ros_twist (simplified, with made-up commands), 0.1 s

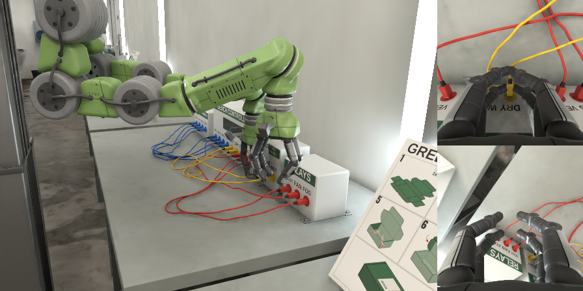R 470 -370 146, 0 0 -100, -67 74 0, 22, tips 18 -19 147, 18 19 146, -18 20 147, -18 -19 147. L 542 -120 53, 1 0 -100, 1 100 0, 0, tips 18 3 146, 18 -5 146, -18 -11 146, -18 12 145. Base. Camera 68 -1069 454, 34 89 -29, 93 -36 0

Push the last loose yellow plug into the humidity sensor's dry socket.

right_twist: {linear: {x: 0.000, y: 0.000, z: 0.000}, angular: {x: 0.00, y: 0.00, z: 0.00}}
right_gripper: {position: 0.022}
right_thumb: {thumb_x: 0.000, thumb_y: 0.000, thumb_z: 0.000}
right_index: {index_x: 0.000, index_y: 0.000, index_z: 0.000}
right_middle: {middle_x: 0.000, middle_y: 0.000, middle_z: 0.000}
right_ring: {ring_x: 0.000, ring_y: 0.000, ring_z: 0.000}
left_twist: {linear: {x: 0.018, y: 0.000, z: -0.001}, angular: {x: 0.00, y: 0.00, z: 0.00}}
left_gripper: {position: 0.000}
left_thumb: {thumb_x: 0.000, thumb_y: 0.000, thumb_z: 0.000}
left_index: {index_x: 0.000, index_y: 0.000, index_z: 0.000}
left_middle: {middle_x: 0.000, middle_y: 0.000, middle_z: 0.000}
left_ring: {ring_x: 0.000, ring_y: 0.000, ring_z: 0.000}
cmd_vel: {linear: {x: 0.000, y: 0.000}, angular: {z: 0.00}}
